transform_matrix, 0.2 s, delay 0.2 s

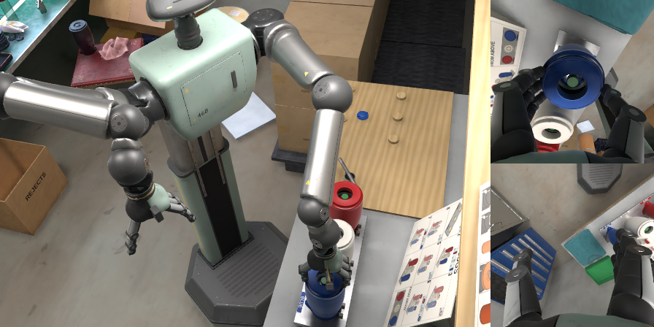R 383 -352 1367, -1 0 -100, 0 100 0, 126, tips 0 -75 145, 23 74 147, 0 74 147, -23 74 147. L 588 -33 1012, 0 0 -100, -64 -77 0, 91, tips 0 55 145, 23 -49 147, 0 -54 146, -23 -49 147. Base. Camera 1053 -482 2300, -56 32 -76, 62 78 -12
right matrix: -1.000 0.001 -0.010 0.383 0.001 1.000 -0.003 -0.352 0.010 -0.003 -1.000 1.367; gripper: 0.126; thumb: 0.000 -0.075 0.145; index: 0.023 0.074 0.147; middle: 0.000 0.074 0.147; ring: -0.023 0.074 0.147
left matrix: 0.765 -0.644 0.000 0.588 -0.644 -0.765 0.005 -0.033 -0.003 -0.003 -1.000 1.012; gripper: 0.091; thumb: 0.000 0.055 0.145; index: 0.023 -0.049 0.147; middle: 0.000 -0.054 0.146; ring: -0.023 -0.049 0.147
base: 0.000 0.000 0.000

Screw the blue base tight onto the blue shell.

right matrix: -1.000 0.000 -0.010 0.383 0.000 1.000 -0.004 -0.351 0.010 -0.004 -1.000 1.367
left matrix: 0.750 -0.662 0.000 0.587 -0.662 -0.750 -0.001 -0.032 0.001 0.001 -1.000 1.012; thumb: 0.000 0.056 0.145; index: 0.023 -0.050 0.147; middle: 0.000 -0.055 0.146; ring: -0.023 -0.050 0.147
